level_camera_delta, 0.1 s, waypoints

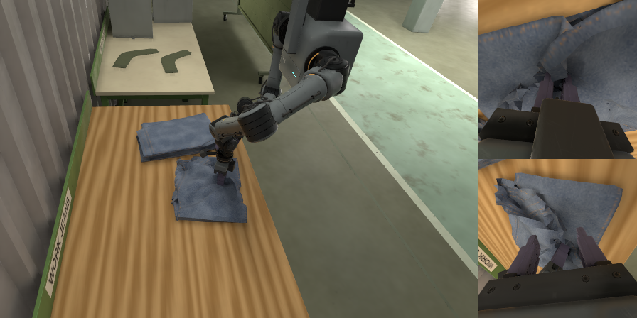R 41 894 1135, -33 89 -31, 86 42 29, 60. L 39 974 1012, -1 100 0, -29 0 -96, 17. Base. Camera 1810, 7 64 77, 99 -12 0

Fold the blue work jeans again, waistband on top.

R501501501500501501500 L502501501501499500491
